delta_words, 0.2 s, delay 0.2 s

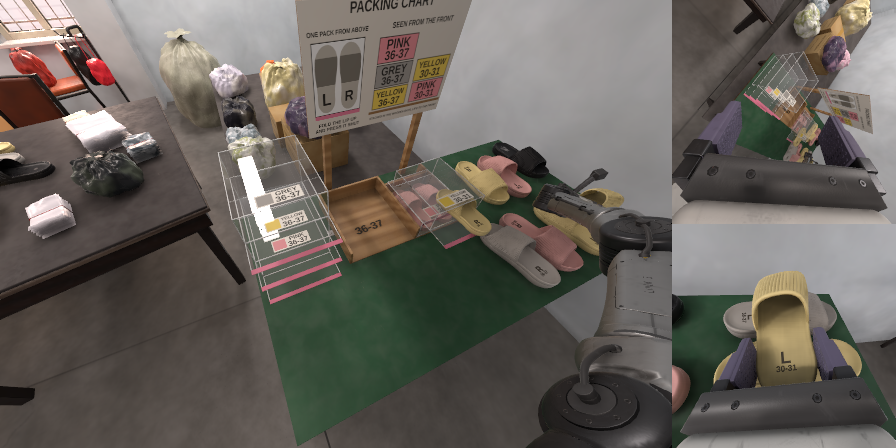R 797 562 521, 91 35 20, 31 -27 -91, 66. L -339 5 105, -6 76 64, 45 -56 70, 94. Base. Head -36 52. Camera 659, 0 79 62, 100 0 0

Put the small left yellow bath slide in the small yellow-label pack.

R left 1 up 38 away 2 close 10 B500500500 E500501
